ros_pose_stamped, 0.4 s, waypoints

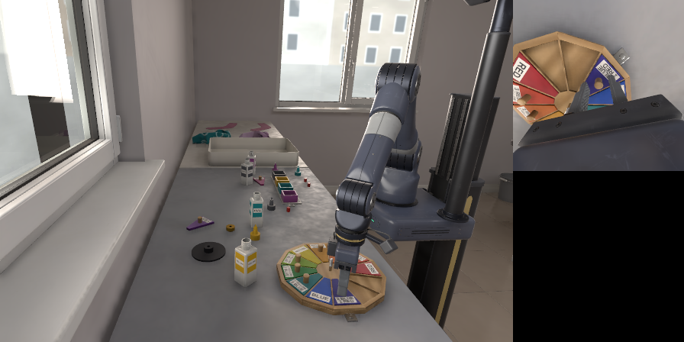R 394 408 44, 0 1 -100, 45 89 1, 37. Base. Camera 678 1009 531, -11 -94 -32, -99 10 3
pose: {position: {x: 0.3941, y: 0.4080, z: 0.0436}, orientation: {x: 0.232, y: 0.973, z: 0.005, w: 0.001}}
gripper: {position: 0.0374}
base: {forward: 0.0000, left: 0.0000, turn_left: 0.000}

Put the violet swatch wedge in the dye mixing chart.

pose: {position: {x: 0.4373, y: 0.3606, z: 0.0946}, orientation: {x: 0.257, y: 0.966, z: 0.002, w: 0.013}}
base: {forward: -0.0001, left: 0.0000, turn_left: 0.000}
